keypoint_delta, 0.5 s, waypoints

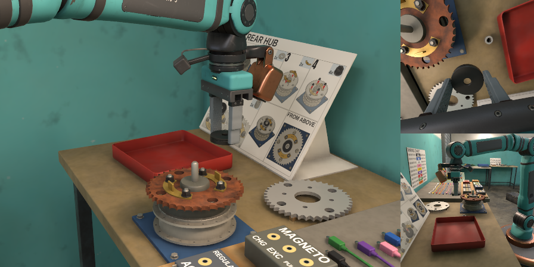R 48 299 892, 0 100 -1, -46 1 89, 56. Base. Camera 438, 0 32 95, 100 0 0

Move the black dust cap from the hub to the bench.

R512618527497499510506499493 B500500500
